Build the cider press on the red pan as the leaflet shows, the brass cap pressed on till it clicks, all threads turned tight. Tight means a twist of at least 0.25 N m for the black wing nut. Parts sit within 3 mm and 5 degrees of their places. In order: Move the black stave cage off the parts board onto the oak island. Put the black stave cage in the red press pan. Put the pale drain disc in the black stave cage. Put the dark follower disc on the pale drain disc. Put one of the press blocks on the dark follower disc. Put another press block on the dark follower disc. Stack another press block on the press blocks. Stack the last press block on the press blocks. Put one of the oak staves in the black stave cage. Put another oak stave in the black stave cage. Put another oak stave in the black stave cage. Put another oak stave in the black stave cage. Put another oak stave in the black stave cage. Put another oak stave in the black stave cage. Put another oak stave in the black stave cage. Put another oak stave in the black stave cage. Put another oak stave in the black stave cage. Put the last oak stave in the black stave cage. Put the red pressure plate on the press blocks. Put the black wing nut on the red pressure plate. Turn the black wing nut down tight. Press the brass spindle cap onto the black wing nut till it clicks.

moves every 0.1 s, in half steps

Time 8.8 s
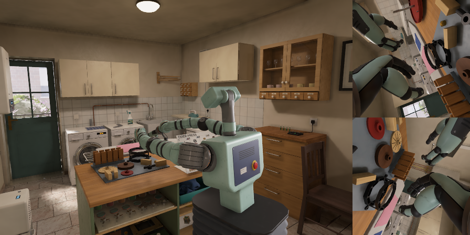C507 R452591659492559581400499491033t512516604i518563605m504562605e544554596 L421590637428550549449510415034t513484604i518438605m504437605e467571529

B529527474
B535533468
L494500497 B541537463
B545540460
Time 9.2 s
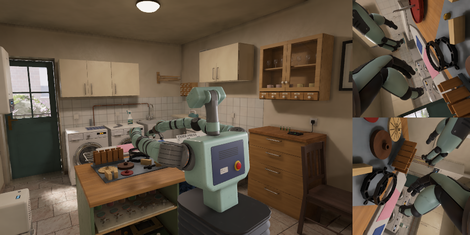C507 R446591671500559581400500500033t512516604i518563605m504562605e533554600 L414591653434550556441511420034t513484604i518438605m504437605e451571541

B546543458
B547543458
B546542459
B543539462
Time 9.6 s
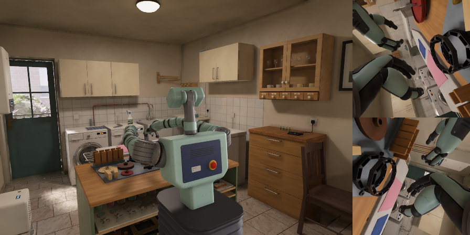C507 R442591688510559580401500513033t512516604i518563605m504563605e519553607 L407591675441550564431511428034t513484604i518438605m504437605e430571559

B538535466
R511494495500500500500 B532530471
B525524477
R511494489 B517516484
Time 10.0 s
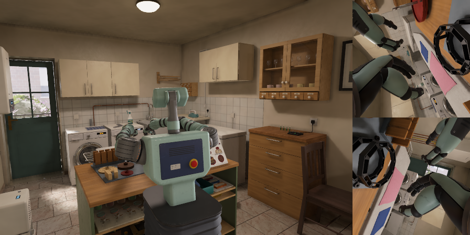C507 R440591702518559579402500522033t512516604i518563605m504563605e510553613 L404592691447550569425511435034t513484604i518438605m504437605e416571573

B509508492
hold
hold
hold
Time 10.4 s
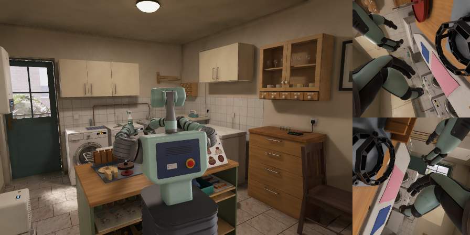C507 R441591703519559579403500523033t512516604i518563605m504563605e509553614 L405591693448550570424511436034t513484604i518438605m504437605e414571576

hold
hold
hold
hold
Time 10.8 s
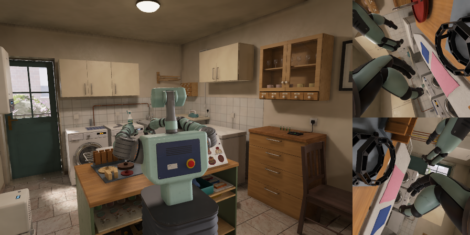C507 R441591703519559579403500523033t512516604i518563605m504563605e508554614 L404592693448550569424511436034t513484604i518438605m504437605e415571576

hold
hold
hold
R503504494e500518504 L501504492e502508502
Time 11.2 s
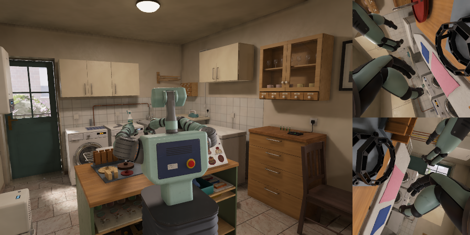C507 R441591703519559579403500523033t512516604i518563605m504563605e508554614 L405591693448550569424511436034t513484604i518438605m504437605e415571575

R502520496e506538513 L501518492e494530503
R502536496498500500500e513554522 L503534494e484552502
R504546499e517564524 L500546496498500500500e479564503
R502552498e517568526 L500552496e477570505
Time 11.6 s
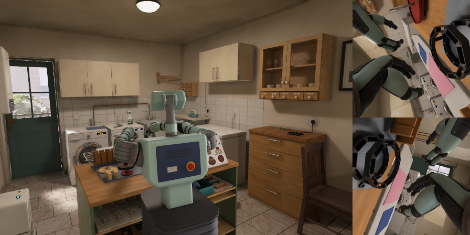C507 R441599703519560578403501523033t512516604i518563605m504563605e512563618 L404600693448551569424510436034t513484604i518438605m504437605e411581576

R502542498e515560524 L502542496e475566505
R502538496e513558524 L503536494e477566505
R501536492e513560524 L503534492e479564505
R503536494e511562522 L501536494e481562506
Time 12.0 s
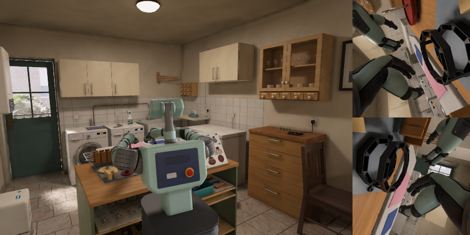C507 R441610703519560578403501523033t512516604i518563605m504563605e516576624 L404610693448551569424510436034t513484604i518438605m504437605e405597576

R502534496e509560521 L503534494e483560508
R502536496e507564521 L501534494e483560508
R502532496e507566521 L500532496e483558508
R503528494e507570521 L503528494502500500500e483558510
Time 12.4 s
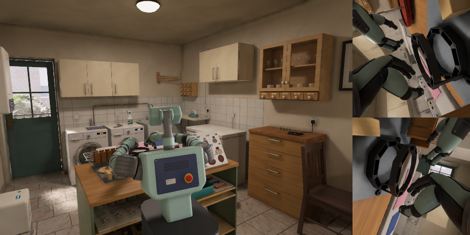C507 R441619703519560578403500523033t512516604i518563605m504563605e520589629 L404619693449551569424510436034t513484604i518438605m504437605e400611577

R503516494502500500500e505566521 L503516494e483552510
R503502494e500550514 L503500494502500500500e489530509
R504494497502500500500e498528504 L503492494
R502492496
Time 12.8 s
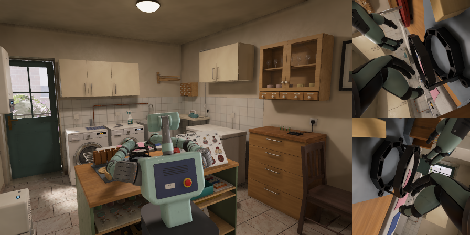C507 R441620703519559579403500523033t512516604i518563605m504563605e522600633 L404620693448550569424511436034t513484604i518438605m504437605e396618579

hold
hold
R498502502 L498502502
R488500517 L488502517
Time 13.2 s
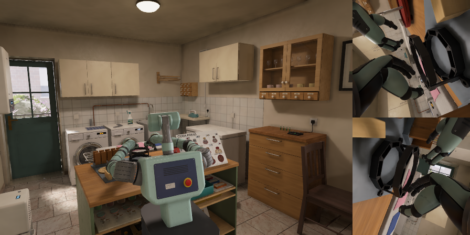C507 R441620703519559579403500523033t512516604i518563605m504563605e521600632 L405620693448550569424511436034t513484604i518438605m504437605e397618579

R480500530 L480502530
R478512530 L478510532
R483524526 L481522524502500502500
R490528513 L491528511
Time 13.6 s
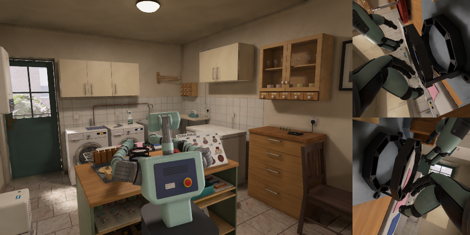C507 R436623710519559578403500523033t512516604i518563605m504563605e511600629 L400623700448550570424511436034t513484604i518438605m504437605e403612583

R498528502 L500530498
R502528496 L501528494
R503526494 L503526494
R503516494 L503514492
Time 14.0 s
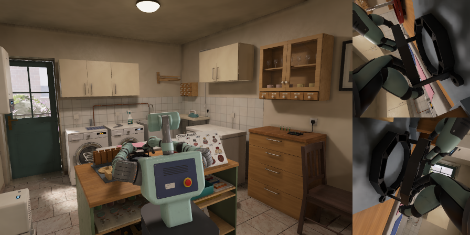C507 R436630711519559579403500523033t512516604i518563605m504563605e510603629 L399630701448549570424511436034t513484604i518438605m504437605e404614583

hold
L503498492
hold
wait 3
R502496496
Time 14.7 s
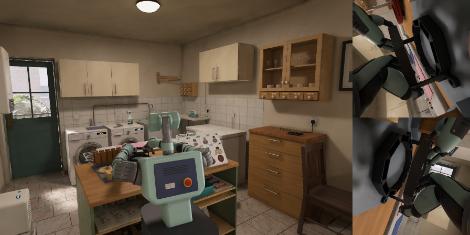C507 R436631711519559579403500523033t512516604i518563605m504563605e510603629 L399631701448549570424511436034t513484604i518438605m504437605e404615583

hold
hold
Rt500501500i500499500
R502498496t500505500i500495500m500495500 Lt500496500i500505500m500505500
Ri500495500
